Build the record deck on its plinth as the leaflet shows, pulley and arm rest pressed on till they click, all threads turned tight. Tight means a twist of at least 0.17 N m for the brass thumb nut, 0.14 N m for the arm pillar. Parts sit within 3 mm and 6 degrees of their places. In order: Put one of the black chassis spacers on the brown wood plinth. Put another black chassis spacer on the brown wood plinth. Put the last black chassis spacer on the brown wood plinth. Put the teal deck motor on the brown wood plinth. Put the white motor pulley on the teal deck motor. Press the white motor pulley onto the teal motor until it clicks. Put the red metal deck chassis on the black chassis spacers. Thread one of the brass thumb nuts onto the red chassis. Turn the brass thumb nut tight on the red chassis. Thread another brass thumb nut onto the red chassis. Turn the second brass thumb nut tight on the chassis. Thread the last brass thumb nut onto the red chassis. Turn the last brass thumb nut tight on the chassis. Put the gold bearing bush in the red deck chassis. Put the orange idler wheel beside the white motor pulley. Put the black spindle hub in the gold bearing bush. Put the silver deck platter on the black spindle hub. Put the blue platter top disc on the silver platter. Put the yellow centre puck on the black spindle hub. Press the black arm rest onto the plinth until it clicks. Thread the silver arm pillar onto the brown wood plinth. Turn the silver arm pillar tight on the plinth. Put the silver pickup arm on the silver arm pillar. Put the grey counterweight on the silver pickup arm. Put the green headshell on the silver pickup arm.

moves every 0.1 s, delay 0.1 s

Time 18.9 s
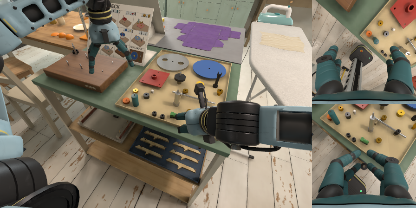C546 R519594321482576562596500528011t519486631i519514631m481515631r481486631e595529254 L457570363499600500594501533112t519566631i519434631m481434631r481566631e406535310

R488502485
Rm500494499r500506499
hold
hold
hold
Rr500506498
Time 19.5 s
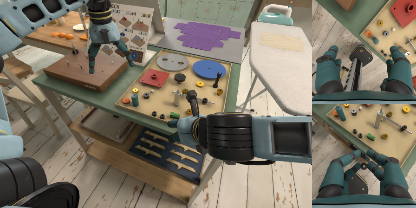C546 R515594316482576562596500528011t519486631i519514631m481515632r481485632e592528255 L457570363499600500594501533112t519566631i519434631m481434631r481566631e406535310

B501504500
Rm500493497 B502512499
B503521497
Rr500507497 B504529496
B506537496
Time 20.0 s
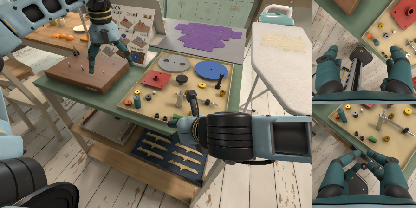C546 R514594317481576562596501528011t519486631i519514631m481514631r481485632e591528256 L457569363499600500594501533112t519566631i519434631m481434631r481566631e404535311

B507543495
B508549494
B509553494
B509557494
B509560493
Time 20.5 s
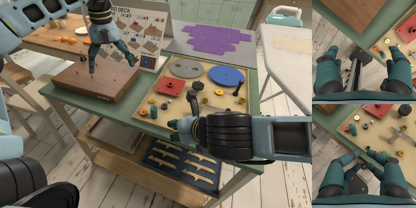C546 R515594317482576562596500528011t519486631i519514631m481514631r481486631e595528254 L457569363499600500594501533112t519566631i519434631m481434631r481566631e408535308

Rm500493497r500507497 B510561493
B510561493
B510559493
Rm500492497 B509557493
Rr500508497 B508553494
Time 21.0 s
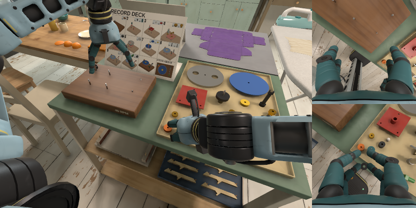C546 R515594316482577562596500528011t519486631i519514631m481514631r481486631e595528254 L457570363500600500594501533112t519566631i519434631m481434631r481566631e408535308

B508548494
B507542495
B506536496
B504528497
B503520498
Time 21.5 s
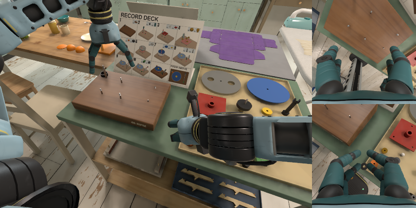C546 R515594316482577562596500528011t519486631i519514631m481514631r481486631e595528254 L458570363500600500594501533112t519566631i519434631m481434631r481566631e408535309

B502511499
B501505499
B500506499
B501513498
B502522498
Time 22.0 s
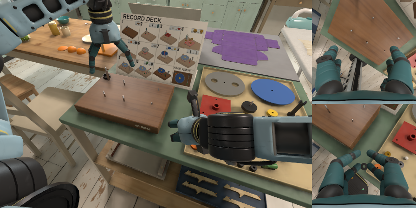C546 R515594316481576562596501528011t519486631i519514631m481514631r481486631e592528256 L457569363499600500594501533112t519566631i519434631m481434631r481566631e405535310

Rm500491498r500509498 B503531497
B503538496
B503544495
Rm500491497 B504550494
Rr500509497 B505554493
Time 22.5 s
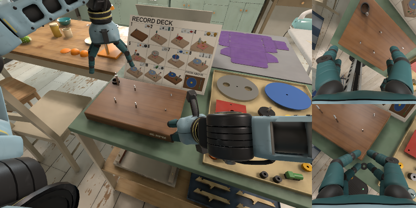C546 R515594316482576562596500528011t519486631i519514631m481514632r481486632e592528256 L457570363499600500594501533112t519566631i519434631m481434631r481566631e405535310

B505557493
B505560494
Rm500491496r500509496 B505561493
B505560493
B505559493
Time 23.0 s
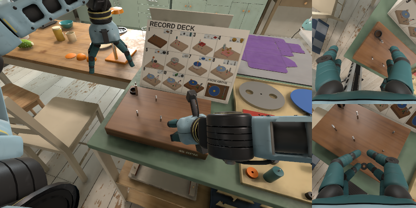C546 R515594316482577562596500528011t519486631i519514631m481514632r481486632e595528254 L457570363500600500594501533112t519566631i519434631m481434631r481566631e409535308

B505557494
B504553494
B504548494
B503543495
B503537496
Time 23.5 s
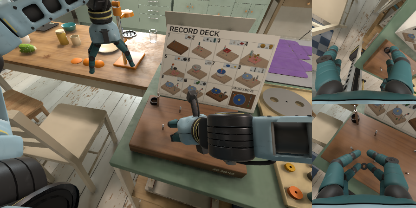C546 R515594316482577562596500528011t519486631i519514631m481514631r481486631e593528255 L457570363500600500594500533112t519566631i519434631m481434631r481566631e406535310

Rm500490496 B502529497
Rr500510496 B502521498
B501513498
hold
hold
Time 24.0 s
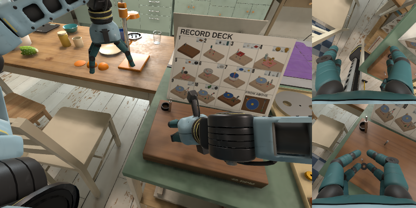C546 R515594316482577562596500528011t519486631i519514631m481514631r481486631e594528255 L458570363500600500594500533112t519566631i519434631m481434631r481566631e407535310

hold
hold
hold
R495501505
R492503510
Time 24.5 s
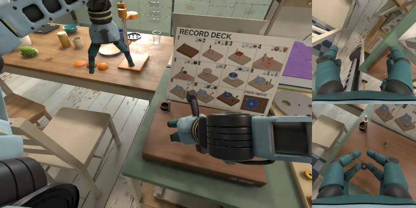C546 R515594317482577562596500528011t519486631i519514631m481514631r481486631e593528255 L457570363499600500594501533112t519566631i519434631m481434631r481566631e406535310

R491505513
R492506511
R495508507
R498508502
R500506499
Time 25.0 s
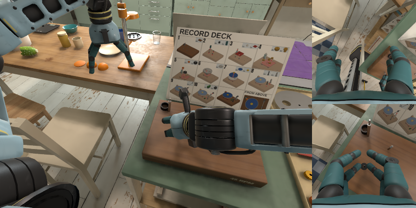C546 R511597321482577562596500528011t519486631i519514631m481514631r481486631e588530259 L457570363499600500594501533112t519566631i519434631m481434631r481566631e406535310

hold
Rm500490496
hold
hold
Rr500511495
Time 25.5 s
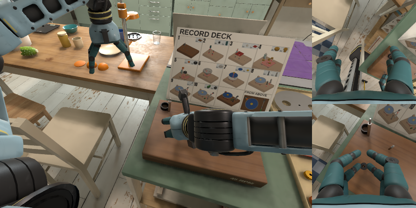C546 R511598322482576562596500528011t519486631i519514631m481514631r481486631e588531260 L457570363499600500594501533112t519566631i519434631m481434631r481566631e406535310

hold
R500504499
R500511499r500511496
R500516499
R500517498
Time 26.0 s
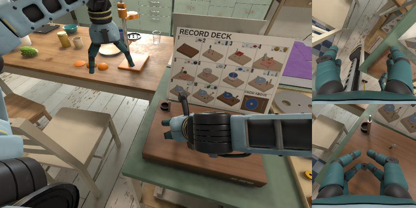C546 R511601322482577562596500528011t519486631i519514631m481514631r481486630e588532261 L457569363499600500594501533112t519566631i519434631m481434631r481566631e406535310

R500512499
R500506499
Rr500510497
hold
Rm500488496
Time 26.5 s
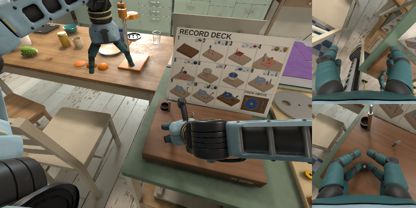C546 R511605322482577562596500528011t519486631i519514631m481515631r481487631e588535262 L457570363499600500594501533112t519566631i519434631m481434631r481566631e406535310

hold
Rt500491500i500509500m500498497r500499498
Rm500500497r500497498
Ri500508500m500501497r500496498
Rm500502499r500495499
Rm500503500r500494501
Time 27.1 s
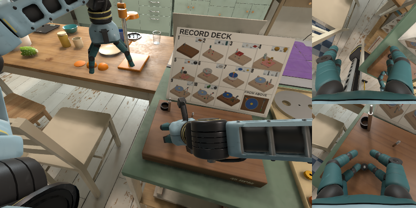C546 R511605322482577562596500528027t519478631i519521631m481516629r481484629e588535262 L457570363499600500594501533112t519566631i519434631m481434631r481566631e406535310

Rm500504501r500494502
Rm500505502
hold
R501494499
R501483498m500502501
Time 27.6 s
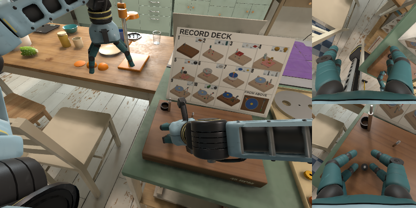C546 R511605322482577562596500528030t519477631i519523631m481522631r481478631e588535262 L457570363499600500594501533112t519566631i519434631m481434631r481566631e406535310

R506474496500503500500e502483492
R514473491500508500500
R529477485500518500500
R545483478500530500500
R558487472500539500500
